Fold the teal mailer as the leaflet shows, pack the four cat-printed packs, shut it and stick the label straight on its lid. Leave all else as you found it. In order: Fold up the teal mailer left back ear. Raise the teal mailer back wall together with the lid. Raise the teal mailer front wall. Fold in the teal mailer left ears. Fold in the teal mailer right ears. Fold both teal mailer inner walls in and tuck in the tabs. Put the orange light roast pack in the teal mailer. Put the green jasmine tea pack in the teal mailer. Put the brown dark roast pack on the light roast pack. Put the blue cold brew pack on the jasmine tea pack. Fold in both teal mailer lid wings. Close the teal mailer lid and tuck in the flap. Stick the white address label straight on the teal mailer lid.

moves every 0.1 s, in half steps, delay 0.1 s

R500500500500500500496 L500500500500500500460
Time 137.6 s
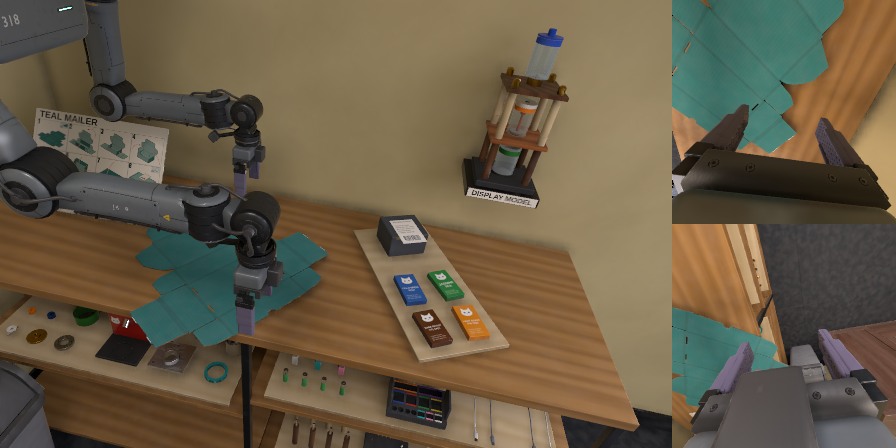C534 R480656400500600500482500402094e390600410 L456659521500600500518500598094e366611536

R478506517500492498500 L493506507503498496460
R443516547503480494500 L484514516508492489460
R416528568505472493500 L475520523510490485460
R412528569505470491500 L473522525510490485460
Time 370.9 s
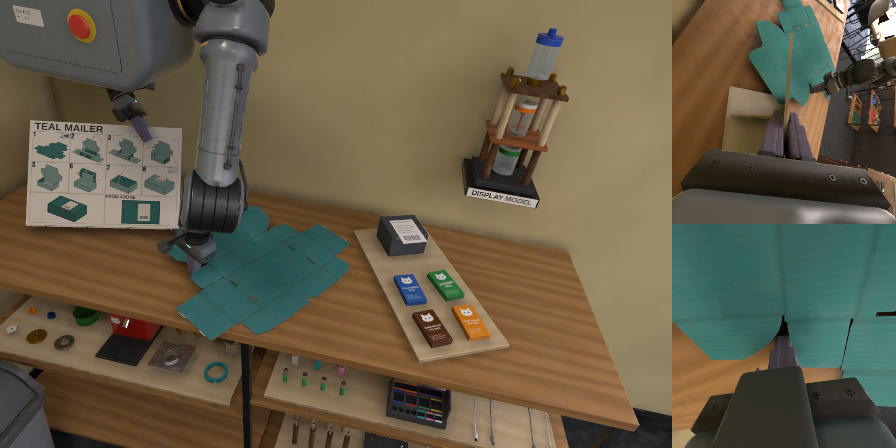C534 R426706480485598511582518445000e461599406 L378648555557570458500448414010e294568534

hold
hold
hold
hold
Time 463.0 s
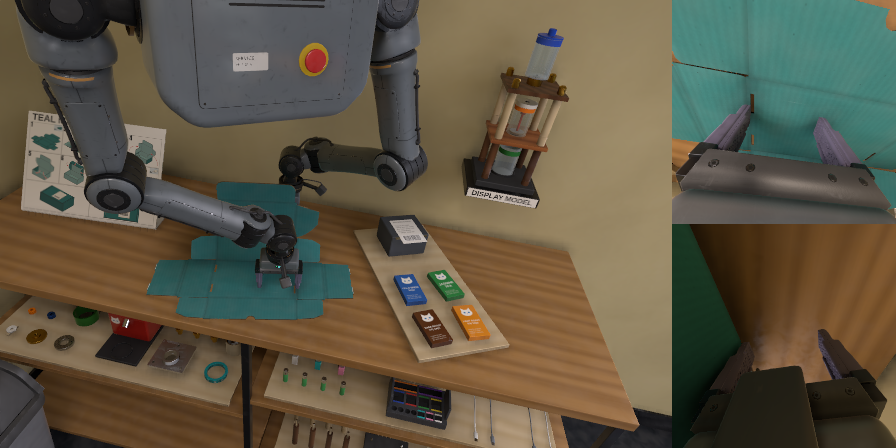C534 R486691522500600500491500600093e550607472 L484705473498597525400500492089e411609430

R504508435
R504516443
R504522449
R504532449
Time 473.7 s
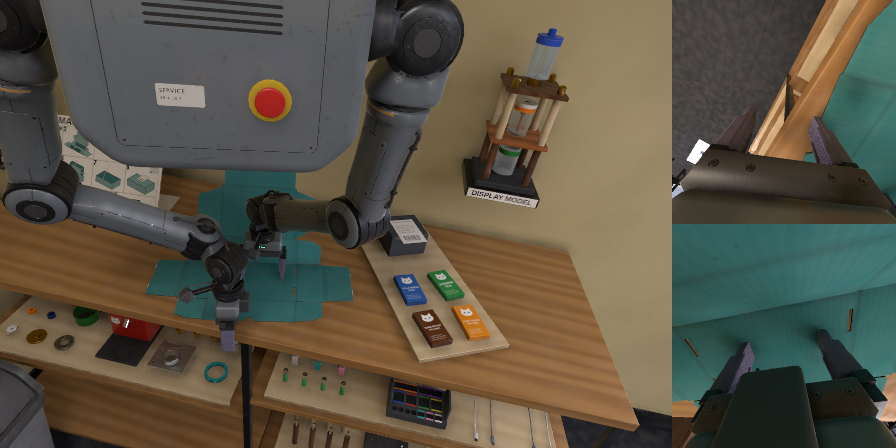C534 R472706482500600500600500506094e523610420 L460706427500600497489503599075e387606414

L499498517
L500494515
L499490513501498498500
L500486509503500495500
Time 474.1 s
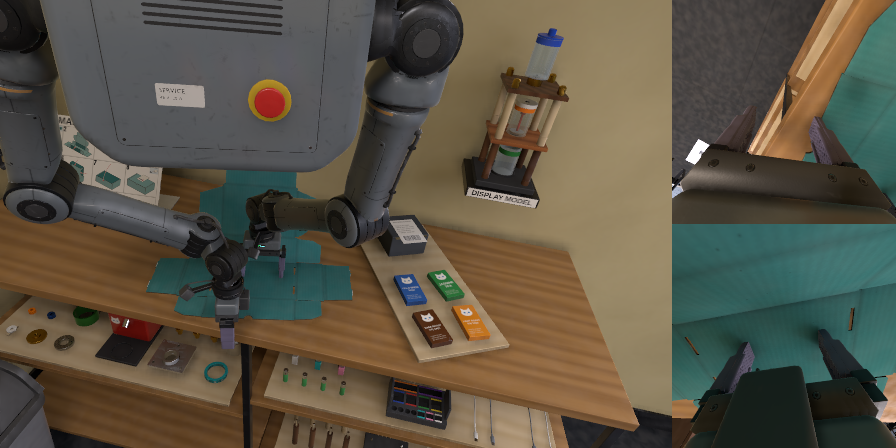C534 R471706483500600500600500506094e523610420 L460706429500600496489504599075e387606414

L500484509505500489500
L501482512504498482500
L500478513506500474500
L498472519506504468500
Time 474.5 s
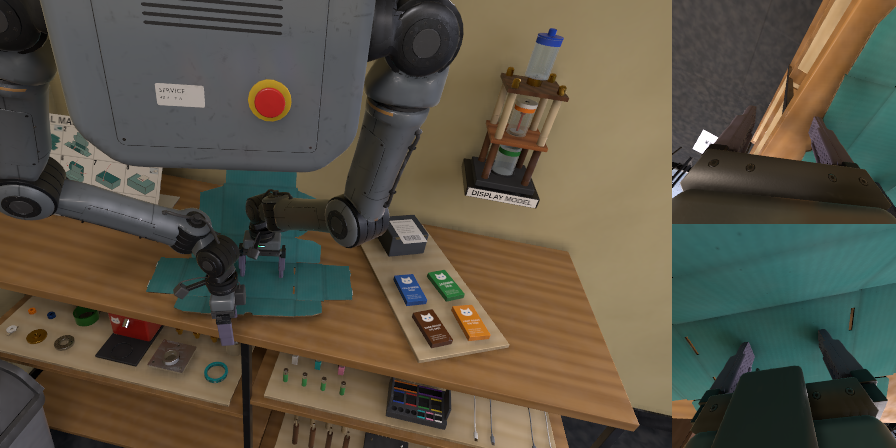C534 R471706483500600500600500506094e523610420 L460703429511599497489504599075e382604414

L491464524504514467500
L487458532503522470500
L491458542505516476500e456468524
L497460549505506480500
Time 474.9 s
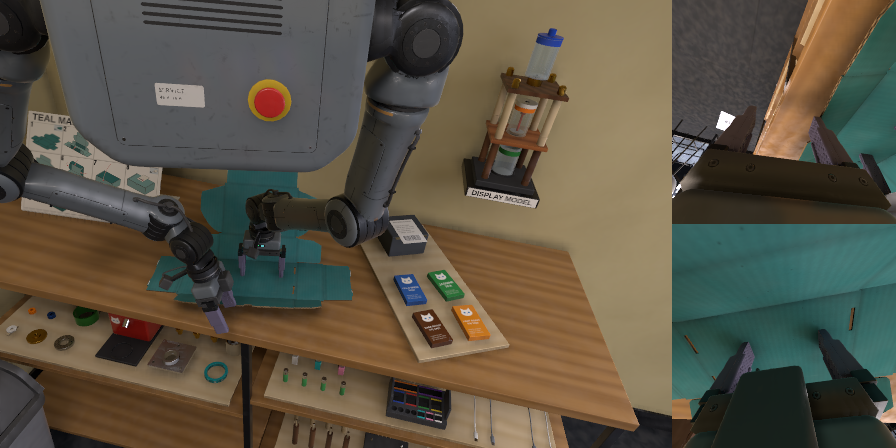C534 R471706483500600500600500505094e523610421 L458695432533594495502504600075e369598415

L498468561502496486500
L500478571502490490500
L502494576503486495500
L500512575503486499500
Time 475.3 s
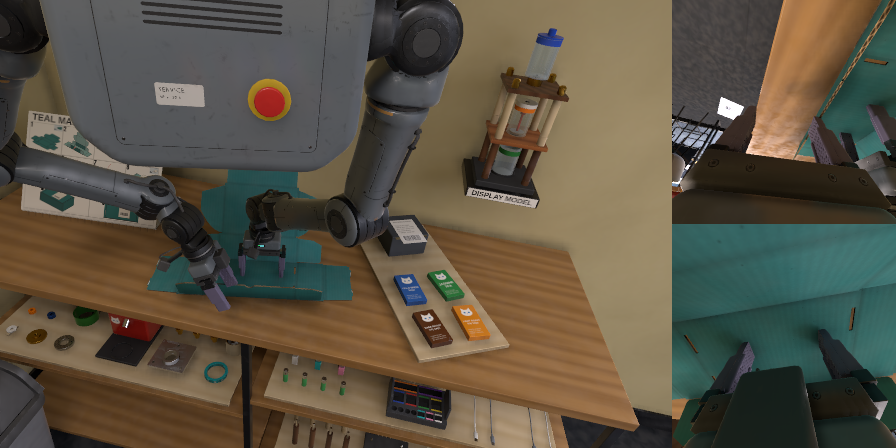C534 R471706483500600501600500505094e523610421 L457688443542591498500503600075e364594419

L500520562
L498524552
L497532540
L497532530
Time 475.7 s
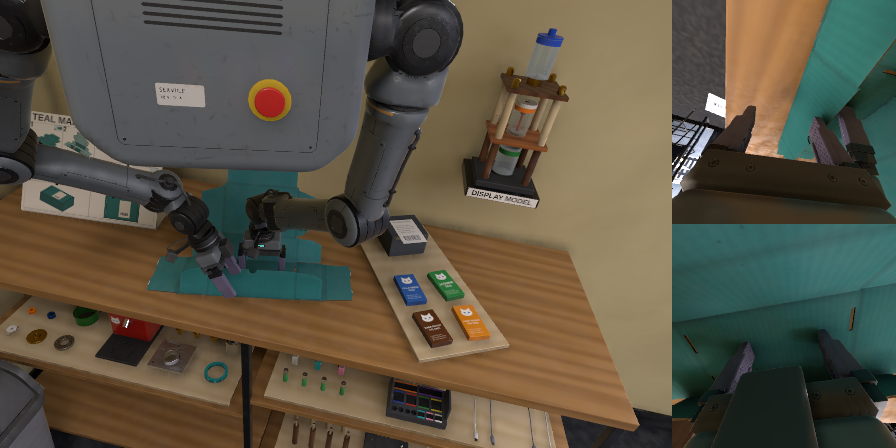C534 R471706483500600500600500505094e523610420 L457693457542591500495502600076e368595423

L497522512
L497510501
L498492486497498505500
L499472469496498514500
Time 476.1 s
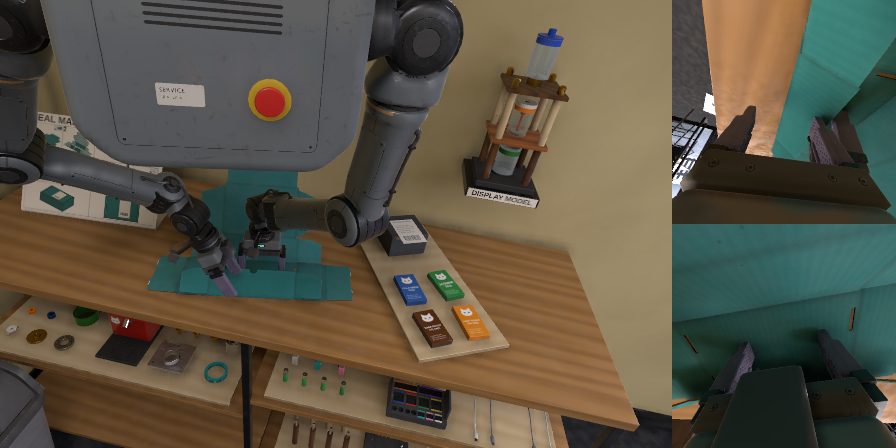C534 R471706483500600501600500505094e523610421 L457695459542591501495501600076e371595425

L502462453497500521500
L500462443497500525500
L479468455498500528500
L451476477498500528500
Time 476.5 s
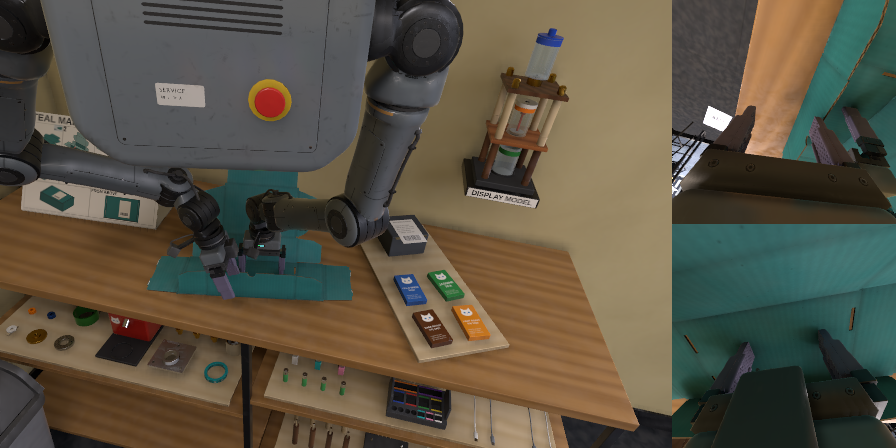C534 R471706483500600501600500505094e523610420 L457687449527596499494503600076e370595424

L421482499500500529500e484484515
L402488512503500528500
L398494530
L404502541500500500500
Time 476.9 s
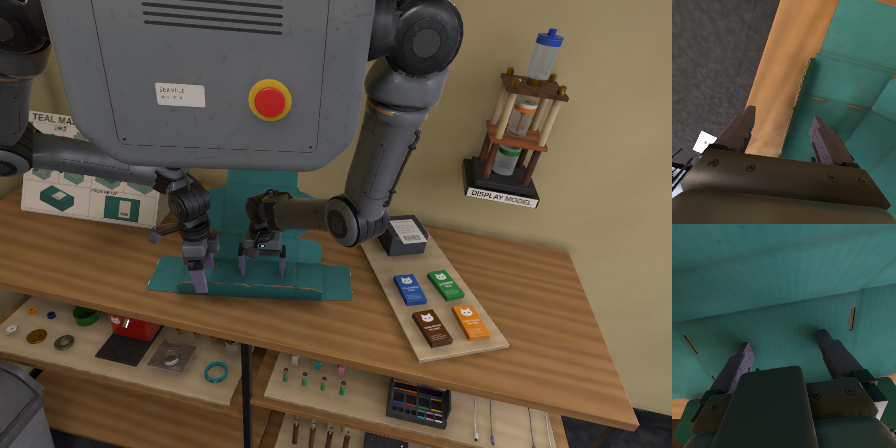C534 R471706483500600500600500505094e523610420 L439684451508600500493501600077e366592426

L413510559502500481500
L426522569503500466500
L440540576503500460500
L460552576503500460500
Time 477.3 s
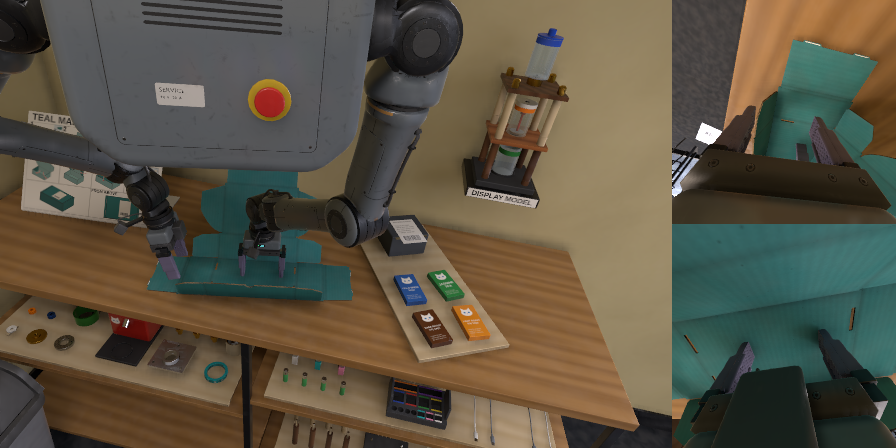C534 R471706483500600500600500505094e523610420 L421687464524597501493501600077e353584423

L479552559502500468500
L492542540502500477500
L498524519501500487500
L498508504
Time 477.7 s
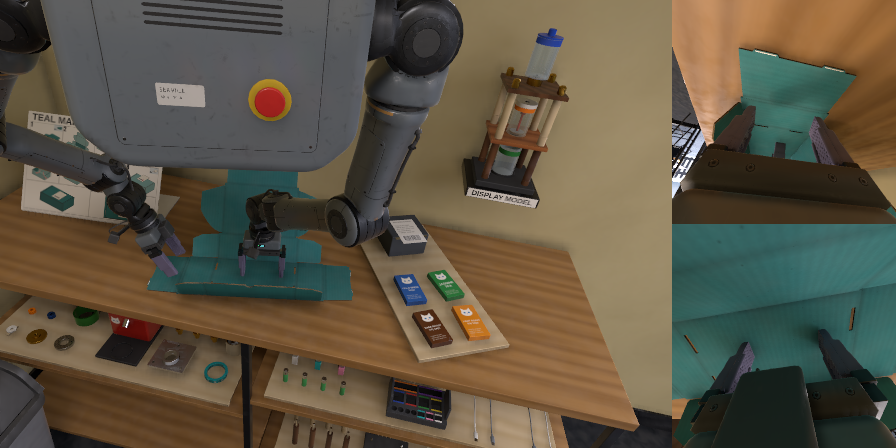C534 R471706483500600500600500505094e523610420 L416697476545589503494500600077e357585425

hold
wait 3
L503504495
hold
L501504494
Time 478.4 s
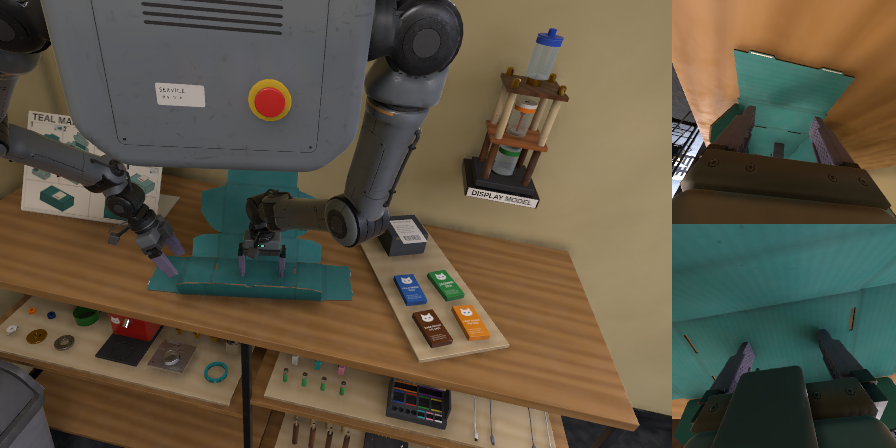C534 R471706483500600500600500505094e523610420 L416698476545589503494500600077e357586426

L500502496
hold
hold
L494500528500502500500
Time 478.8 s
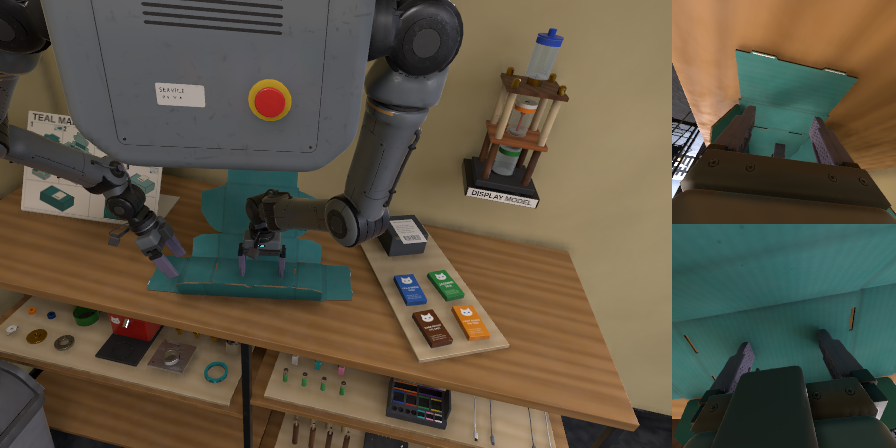C534 R471706483500600500600500505094e523610420 L416698476545589503494500600077e358586425

L484500576500504500500
L484500605500504500500
L489504603
L506508571
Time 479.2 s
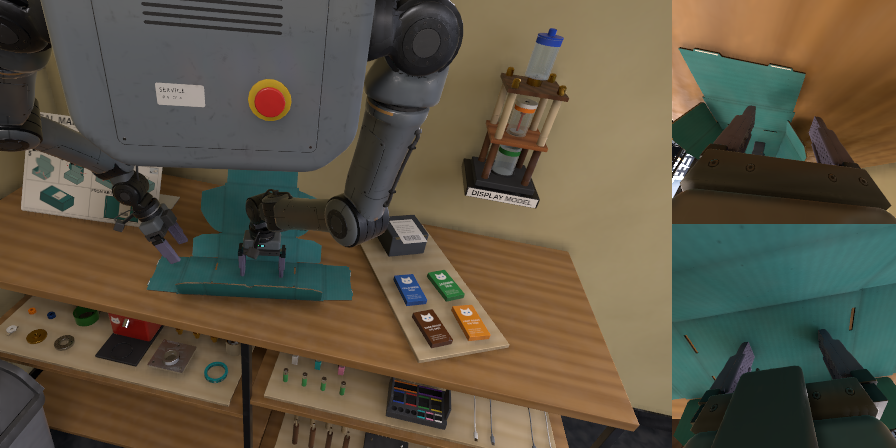C534 R471706483500600500600500505094e523610420 L413698493546589502496500600077e365586436

L525508532
L534512498
L538510485
L532506455
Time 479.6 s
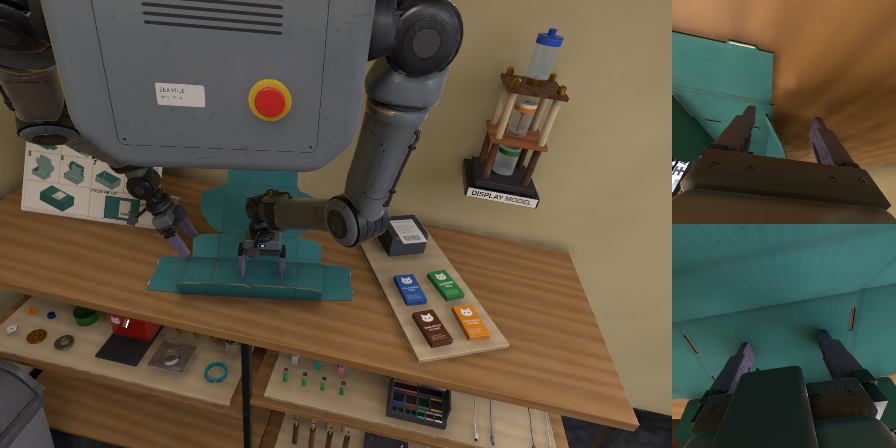C534 R471706483500600500600500505094e523610420 L419700500546589502496500600077e377586445

L519502416
L514496407e431504435
L523486431
L536486455
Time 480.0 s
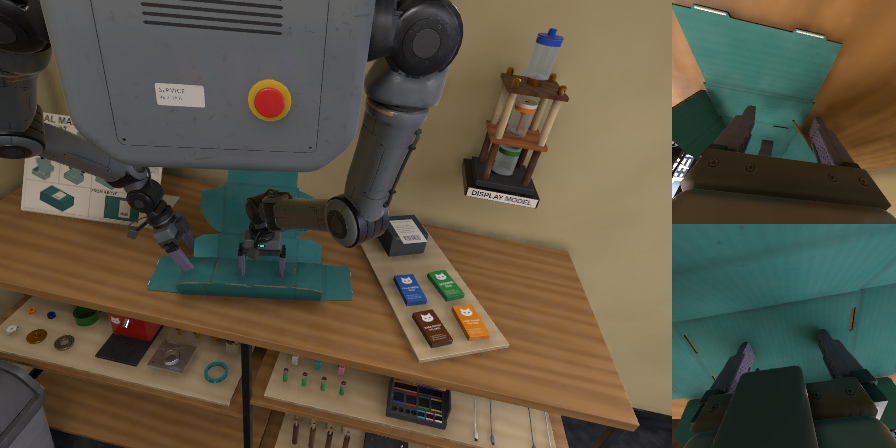C534 R471706483500600500600500505094e523610420 L424699484545589502496500600077e367588435

L545492461
L552498469
L553504481
L556510493
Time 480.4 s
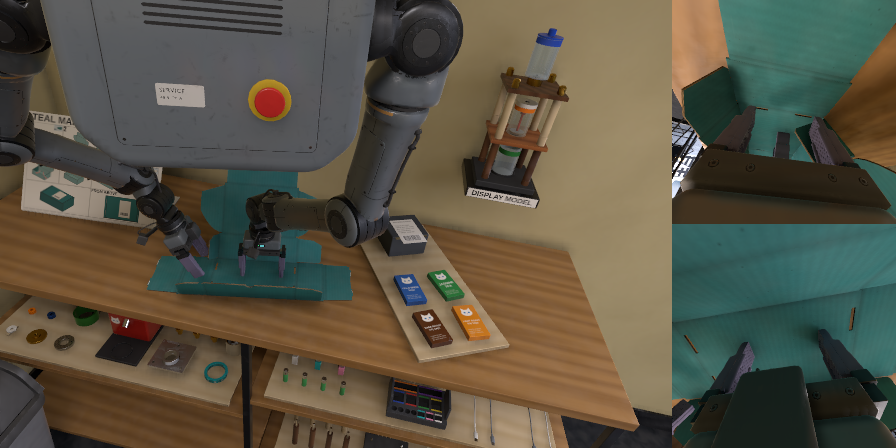C534 R471706483500600500600500505094e523610420 L434698478545589502496500600077e365590430

L554514503
L551518515
L548524525500502500460
L519514507500502500460
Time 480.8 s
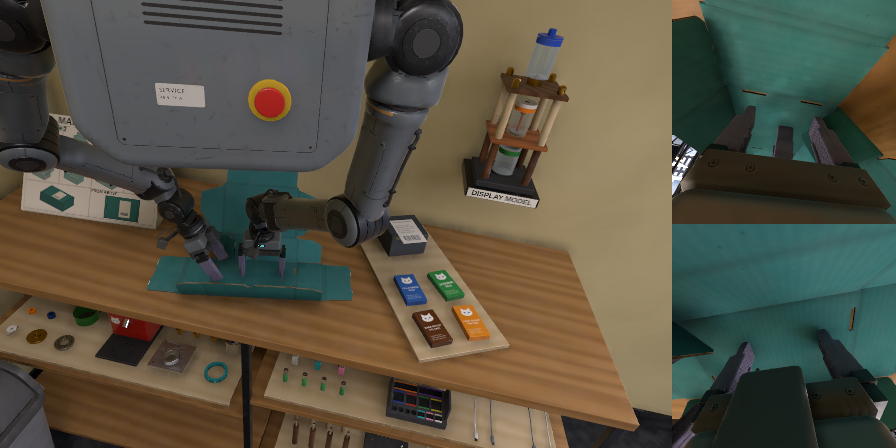C534 R471706483500600500600500505094e523610420 L446701480545589502496500600077e374593433

L470494470500500500460
L423486451
L407486454500500500460
L400486460501500498460
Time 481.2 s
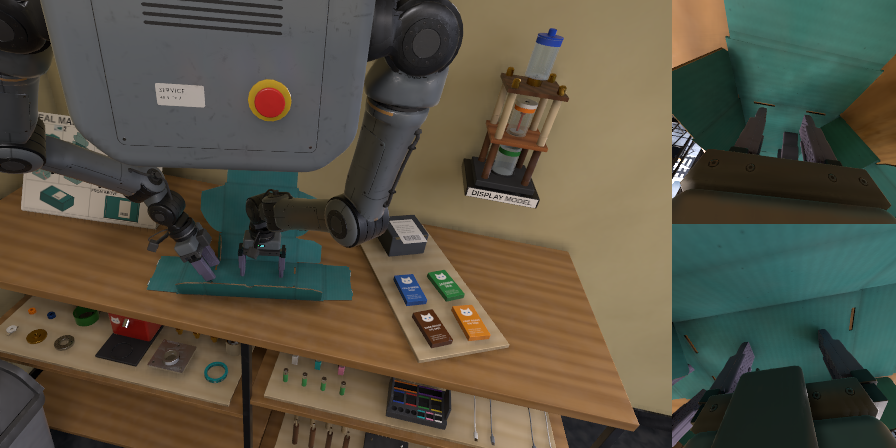C534 R471706483500600500600500505094e523610420 L437700474545589502496500600041e369592430

L394490453499500497466
L413494431
L444498401
L475504389e455476440
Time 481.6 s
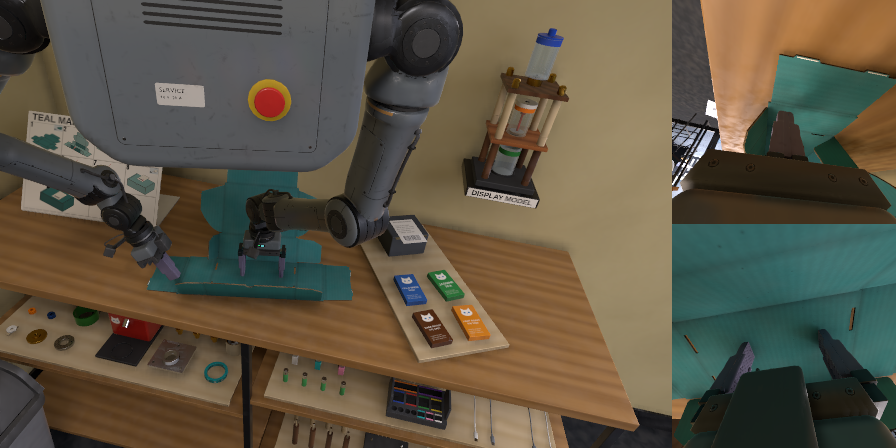C534 R471706483500600500600500505094e523610420 L417698462546589502496500600000e353586418

L492506399
L510506432
L527510466
L538510498
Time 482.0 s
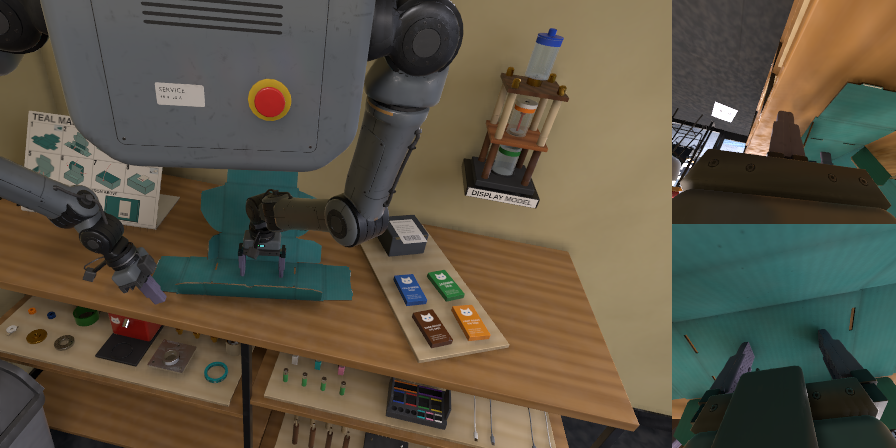C534 R471706483500600501600500505094e523610421 L417699443546589502496500600000e346582407

L541508512
L530504540
L513500572
L509496581
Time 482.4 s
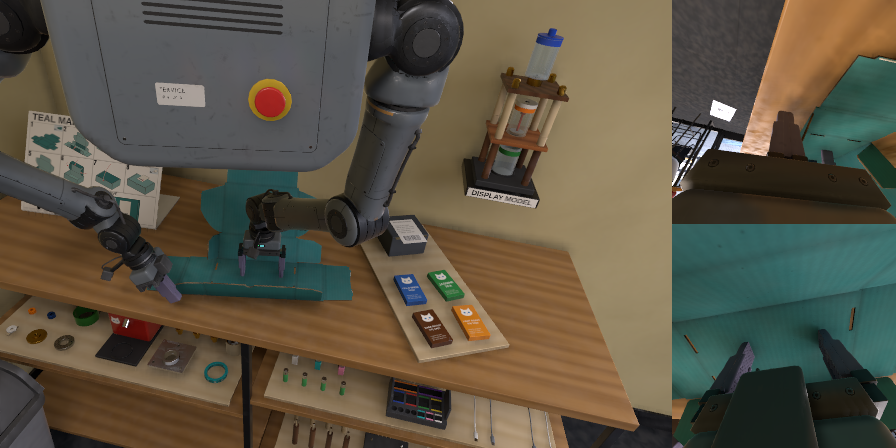C534 R471706483500600501600500505094e523610421 L424700450546589502496500600000e351586410

L515496567
L532500550499500502500
L551502548
L560506532
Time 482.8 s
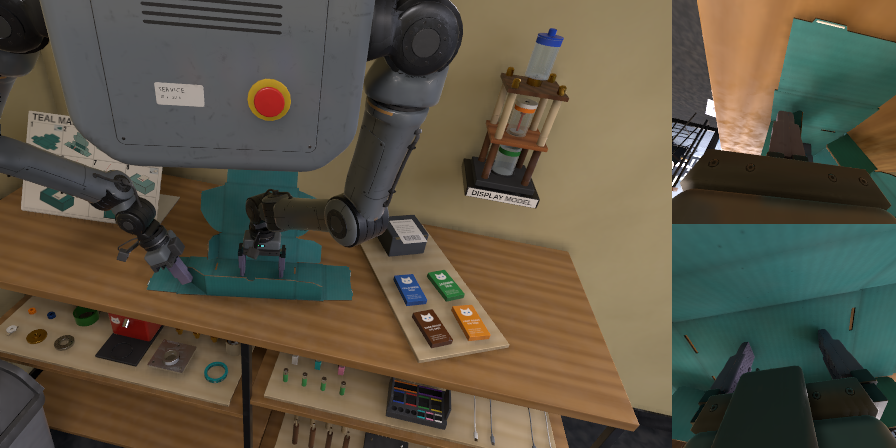C534 R471706483500600500600500505094e523610420 L428699464545589502496500600000e357588419

L556508517
L552510502
L551510495
L549512485
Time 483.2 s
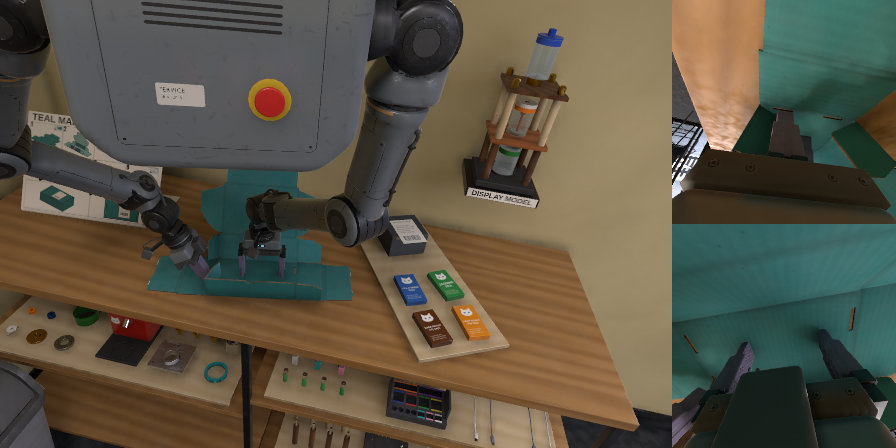C534 R471706483500600500600500505094e523610420 L440701468545589502496500600000e366593424

L549512476
L537510478
L517506488
hold
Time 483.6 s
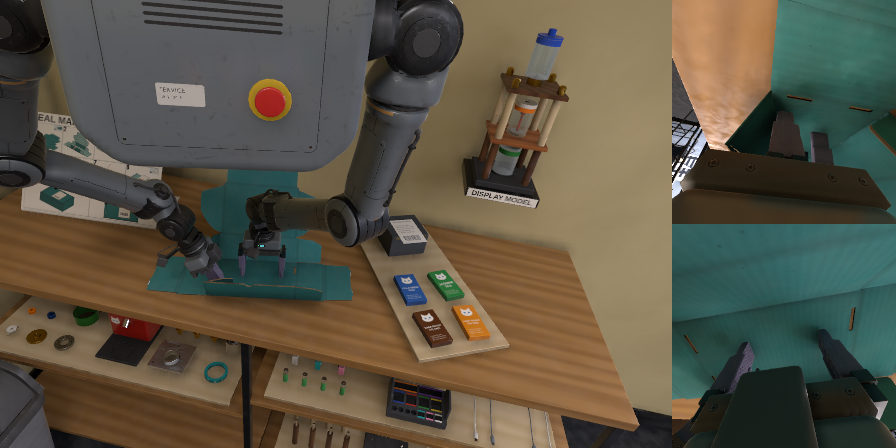C534 R471706483500600500600500505094e523610421 L449703465545589502496500600000e371596424

L499500497
hold
hold
hold
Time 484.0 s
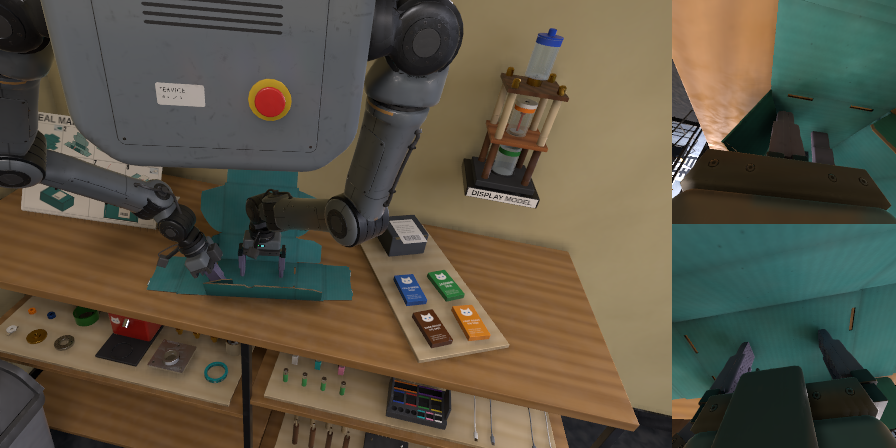C534 R471706483500600500600500505094e523610420 L449703465545589502496500600000e371596424

L496498527500500504500e510494527
L494496557499500506500
L498496570499500506500
R506516487 L503502554499500506540
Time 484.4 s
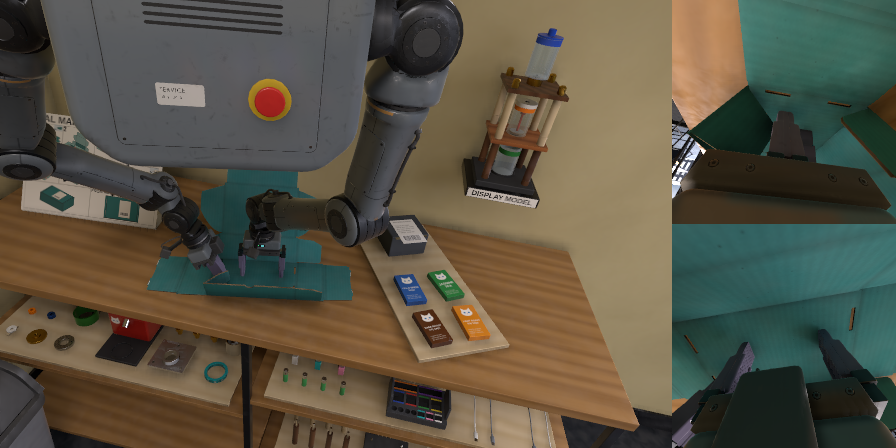C534 R471706483500600500600500505094e523610420 L448702473543590502496500600000e373595429

R510504489 L507504532500500513540
R516488490500496500482 L506504507499500522540
R542476495500490500500 L513508491496500531540
R564472505500480500500 L513508491498500541540
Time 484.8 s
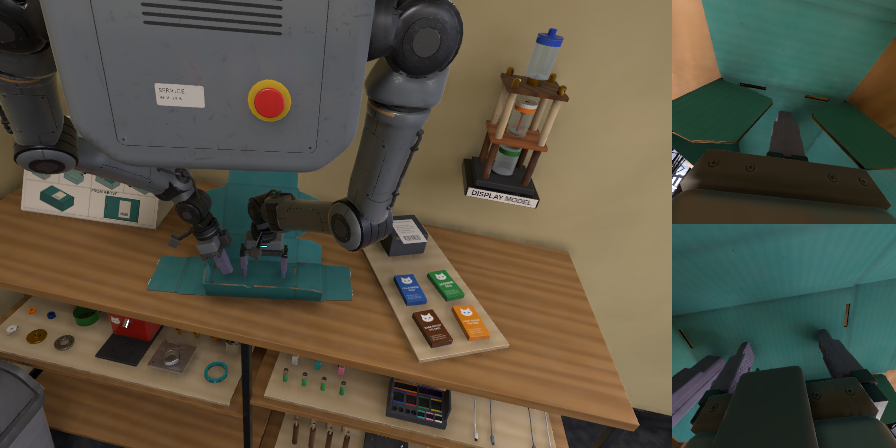C534 R474704482500600500600500508094e525610419 L449703479531595501496500600002e380595435

R571478504495460496500 L512506493499500544540
R564486501491442491500 L508506493499500539540
R556492502489434495500 L502504496500500524538
R557496500488434501500 L500504500
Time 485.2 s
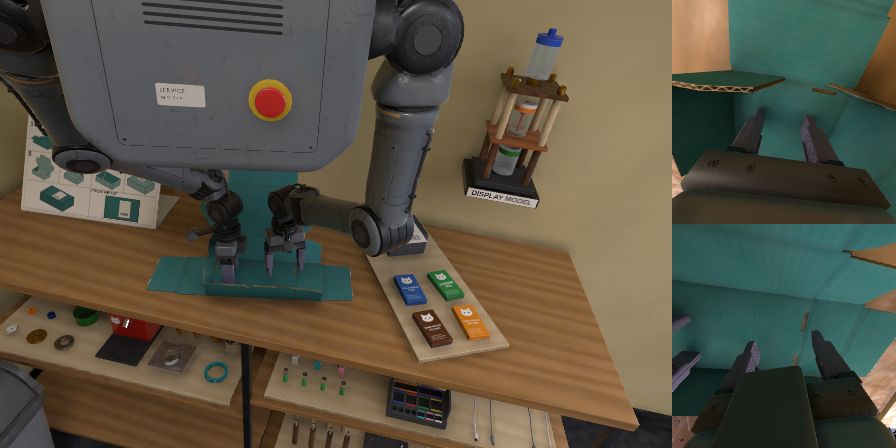C534 R489700483504600497591497541076e534611416 L452704477502600500496500600059e394596441

R556498498491434509500 L498510499
R559498497493434519500 L499516497
R560498499500434529500e534498494 L501518498
R560498499505434536500 L503518499
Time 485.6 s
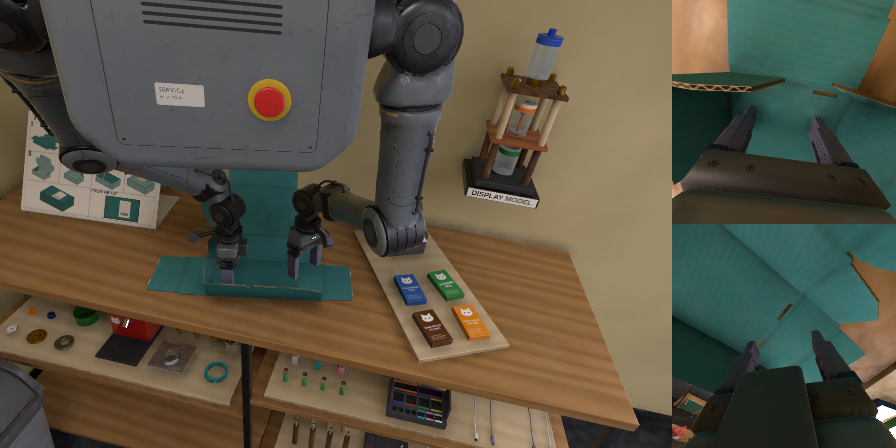C534 R501699483497600492559508581076e540610416 L451706477500600500496500600076e397596441

R563498496512432541500 L503520499
R559496497518434546500
R549496499523448546500
R533496500523464541500
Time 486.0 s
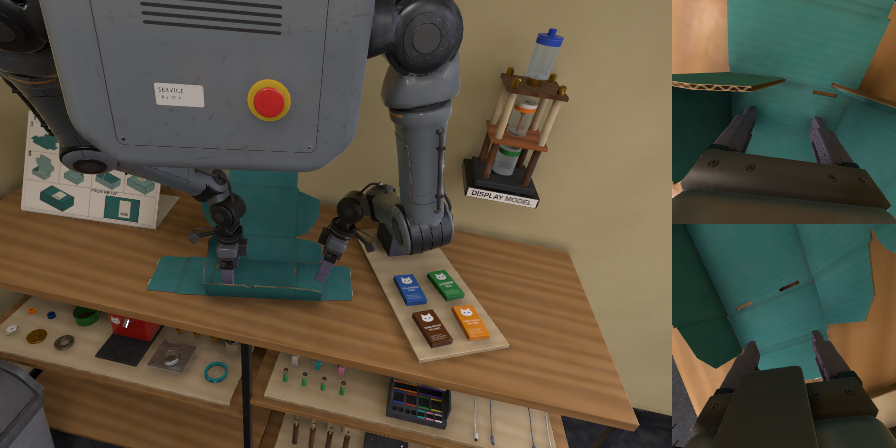C534 R514698482469595495509508599076e553608416 L451706477500600500496500600076e397596441

R518498500515482525500
hold
hold
R502498501500500500500
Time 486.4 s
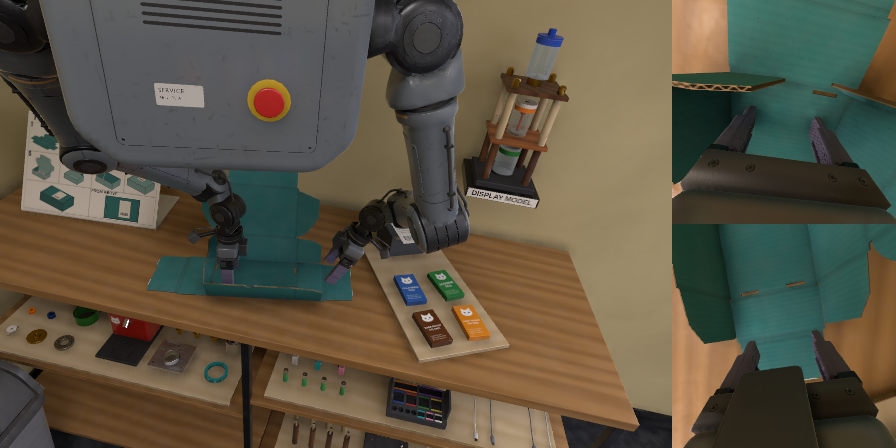C534 R517698482455589498496500600076e559606416 L451706477500600500496500600076e397596441

R503498508
R510500544
R517500583
R514500603
